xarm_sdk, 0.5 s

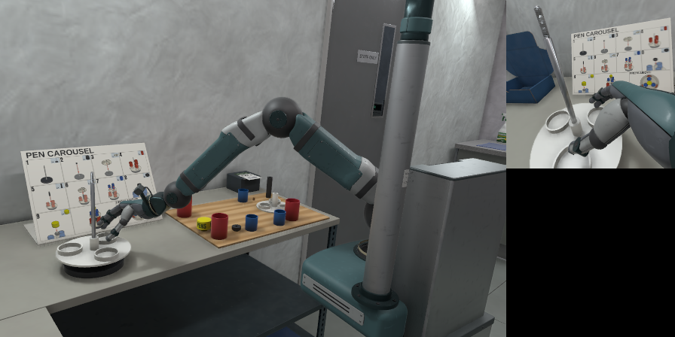R 597 515 99, 6 75 -66, 100 -6 3, 84, tips 15 -3 124, 21 97 125, 4 96 125. Camera -502 788 564, 80 -55 -24, -55 -83 7
arm.set_servo_cartesian([596.7, 514.7, 99.1, 177.5, -48.6, 88.6])
arm.set_gripper_position(745)
arm.move_thumb(15.2, -2.7, 123.8)
arm.move_index(21.2, 96.5, 125.4)
arm.move_middle(4.2, 96.4, 125.1)

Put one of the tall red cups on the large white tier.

arm.set_servo_cartesian([579.4, 404.4, 126.4, 178.3, -35.8, 88.5])
arm.move_thumb(15.3, -3.4, 123.6)
arm.move_index(21.1, 96.6, 125.0)
arm.move_middle(4.2, 96.3, 125.1)
